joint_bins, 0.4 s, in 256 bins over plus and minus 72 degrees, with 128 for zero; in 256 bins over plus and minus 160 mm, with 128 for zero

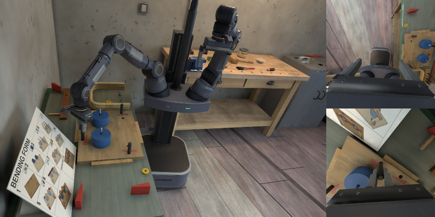R joints 43 42 7 68 -24 59 12, 462 -562 844, 0 0 -100, -64 -77 0, 17. L joints -41 35 -3 42 -15 115 33, 446 21 1259, 0 0 -100, 0 -100 0, 110. Torso joints 496. Base. Camera 1370 -349 1601, -83 17 -54, 9 98 16

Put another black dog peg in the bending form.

129 131 127 128 128 124 128 0 128 128 128 128 128 128 128 255 128 128 128 128
